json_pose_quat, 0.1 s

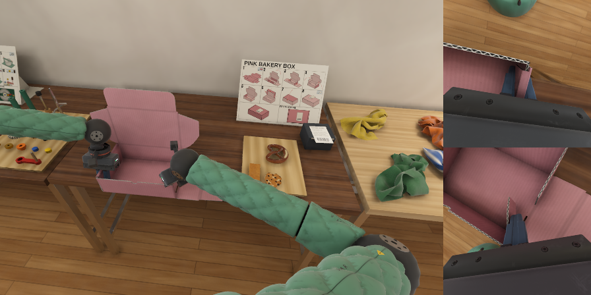R 672 -131 850, 41 36 -84, 67 -75 0, 0. L 656 130 802, -32 1 -95, -1 100 2, 9. Base. Camera 128 -333 1528, 73 4 -68, 9 -100 3
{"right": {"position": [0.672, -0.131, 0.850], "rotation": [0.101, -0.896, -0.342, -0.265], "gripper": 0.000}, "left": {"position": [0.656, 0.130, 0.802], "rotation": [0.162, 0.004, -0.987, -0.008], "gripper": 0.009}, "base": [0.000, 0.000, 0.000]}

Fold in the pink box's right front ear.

{"right": {"position": [0.663, -0.110, 0.848], "rotation": [0.102, -0.894, -0.354, -0.255]}, "left": {"position": [0.651, 0.132, 0.789], "rotation": [0.174, 0.005, -0.984, -0.031], "gripper": 0.000}}
